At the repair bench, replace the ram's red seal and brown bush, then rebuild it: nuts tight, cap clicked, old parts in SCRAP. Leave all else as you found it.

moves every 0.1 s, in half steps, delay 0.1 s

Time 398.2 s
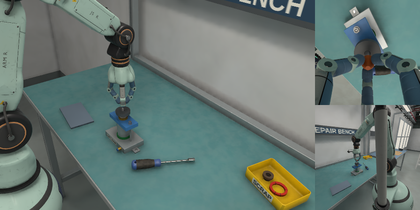C534 R475639458500600501593500464013t500486645i513508645m487507645e421528409

hold
hold
R501506502m529485479
R499514503501500502500
R499518503
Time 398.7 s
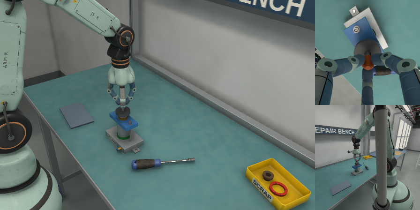C534 R475640458500600501593500464013t500487645i513508645m487508645e421528410

R500518500
R500516500
R500514500
R500510500
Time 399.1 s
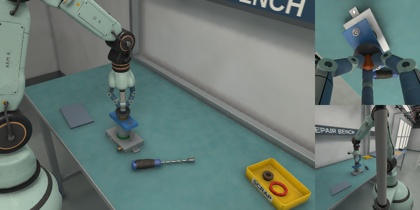C534 R475643458500600501593501464013t500487645i513508645m487508645e423528411

R500510500
hold
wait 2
R502502499
R502496499
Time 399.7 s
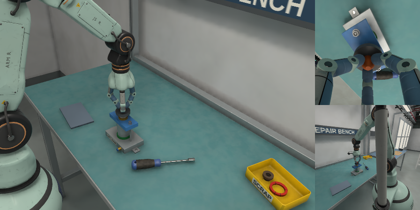C534 R475644458500600501593501464013t500487645i513507645m487508645e424529412

R500492500i472485480
R500488500
R500490500
hold
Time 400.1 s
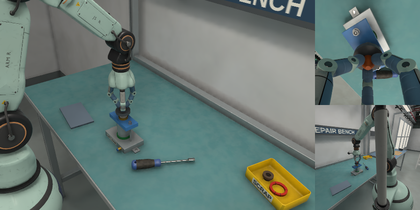C534 R475643458500600501593501464013t500487645i513508645m487508645e423528411

hold
R500506500
R500510500
R500508500
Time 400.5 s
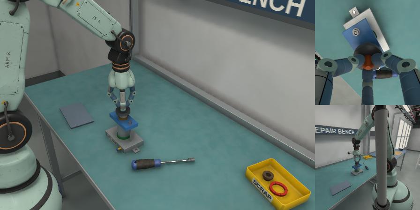C534 R475643458500600501593501464013t500487645i513508645m487508645e423528411

hold
R500498500
hold
R500500500t500517490i478488486m523488485
Rt500506497i492496496m508496496
Rt500499500i501500500m499500500
Rt500497500i502501500m498501500
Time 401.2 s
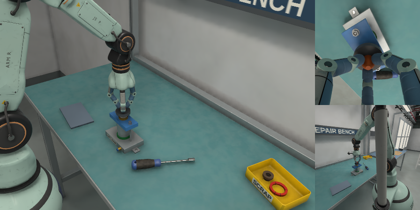C534 R475644458500600501593501464015t500486645i514508646m486508646e423529412

Rt500495500i504502500m496502500
Rt500482500i515509500m485509500
Rt500479501i519511500m482511500
Ri514508501m486508501
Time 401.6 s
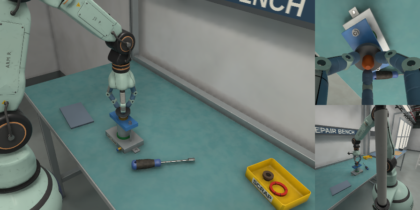C534 R475644458500600501593501464037t500473646i523513646m477513646e423529412

hold
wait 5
R500498500
R496484497
R493470495
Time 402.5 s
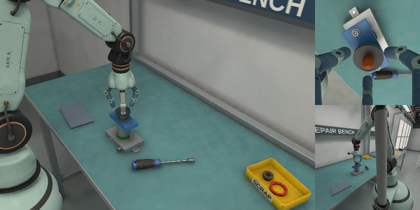C534 R475644458500600501593501464060t500462646i533519647m467519647e423529412

R491460491
R489452492
R488442490
R486434489
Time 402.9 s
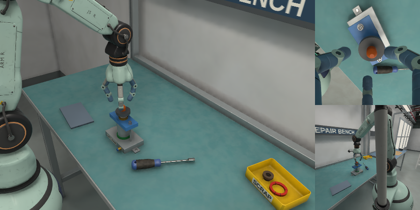C534 R473635456500600501593501464060t500462646i533519647m467519647e418527407

R485436487
R488442488
R491450491
R493462495
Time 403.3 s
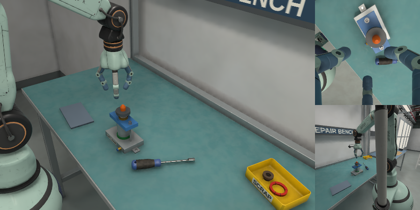C534 R470622454500600501593500464060t500462646i533519647m467519647e410525400

R496480497
hold
R500498500
hold
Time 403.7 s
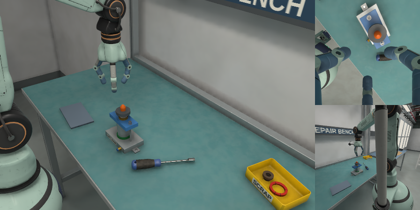C534 R469616453500600501593501464060t500462646i533519647m467519647e408525398

hold
hold
hold
hold
